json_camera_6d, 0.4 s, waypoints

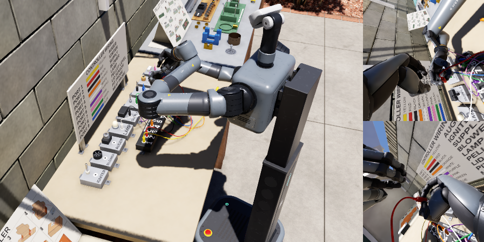R -115 -178 1906, 9 63 -77, -96 -14 -23, 0, tips 16 34 107, 25 56 109, 6 45 63, -14 43 57. L -94 -248 1856, -64 60 48, 6 66 -75, 25, tips 16 -26 124, 25 -68 124, 6 -67 125, -13 -40 67. Base. Camera 1361, 3 -75 -66
{"right": {"position": [-0.115, -0.178, 1.906], "rotation": [0.252, -0.760, -0.599, -0.964, -0.142, -0.226], "gripper": 0.000, "thumb": [0.016, 0.034, 0.107], "index": [0.025, 0.056, 0.109], "middle": [0.006, 0.045, 0.063], "ring": [-0.014, 0.043, 0.057]}, "left": {"position": [-0.094, -0.248, 1.856], "rotation": [0.769, 0.443, 0.461, 0.064, 0.663, -0.745], "gripper": 0.025, "thumb": [0.016, -0.026, 0.124], "index": [0.025, -0.068, 0.124], "middle": [0.006, -0.067, 0.125], "ring": [-0.013, -0.040, 0.067]}, "base": [0.000, 0.000, 0.000]}

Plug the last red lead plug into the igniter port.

{"right": {"position": [-0.114, -0.177, 1.907], "rotation": [0.251, -0.760, -0.600, -0.964, -0.141, -0.224], "gripper": 0.000, "thumb": [0.019, 0.043, 0.103], "index": [0.024, 0.046, 0.103], "middle": [0.006, 0.045, 0.064], "ring": [-0.013, 0.043, 0.056]}, "left": {"position": [-0.099, -0.220, 1.882], "rotation": [0.762, 0.443, 0.471, 0.082, 0.656, -0.750], "gripper": 0.025, "thumb": [0.016, -0.026, 0.124], "index": [0.025, -0.067, 0.124], "middle": [0.006, -0.068, 0.124], "ring": [-0.013, -0.040, 0.067]}, "base": [0.000, 0.000, 0.000]}
